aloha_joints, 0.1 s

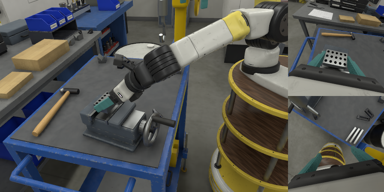R joints 0 -1 0 87 -9 94 -1, 459 -230 1284, 0 0 -100, 0 -100 0, 110. L joints -19 60 -20 48 -123 -49 107, 885 -132 1058, 44 -63 -64, -82 -57 0, 76. Camera 1033 440 1475, -37 -73 -58, -87 49 -6
[-0.335, 1.040, -0.342, 0.831, -2.146, -0.856, 1.871, 0.69, 0.001, -0.022, -0.003, 1.515, -0.160, 1.646, -0.016, 1.00]

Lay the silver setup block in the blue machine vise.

[-0.329, 1.048, -0.333, 0.847, -2.132, -0.839, 1.843, 0.60, 0.001, -0.022, -0.003, 1.515, -0.160, 1.645, -0.016, 1.00]
